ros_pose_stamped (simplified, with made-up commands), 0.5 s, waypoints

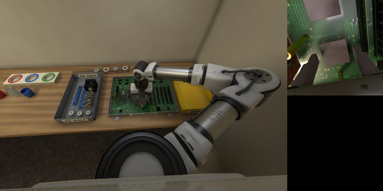R 613 -7 856, 0 0 -100, 2 -100 0, 65. Base. Head -2 54. Camera 243 -3 1410, 58 -2 -81, -4 -100 0
pose: {position: {x: 0.6128, y: -0.0070, z: 0.8562}, orientation: {x: -1.000, y: -0.012, z: 0.000, w: 0.000}}
gripper: {position: 0.0647}
base: {forward: 0.0000, left: 0.0000, turn_left: 0.000}
head: {pan: -0.039, tilt: 0.951}

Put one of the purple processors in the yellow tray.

pose: {position: {x: 0.6127, y: -0.0070, z: 0.8492}, orientation: {x: -1.000, y: -0.012, z: -0.001, w: 0.000}}
gripper: {position: 0.0247}
base: {forward: -0.0003, left: 0.0000, turn_left: 0.000}
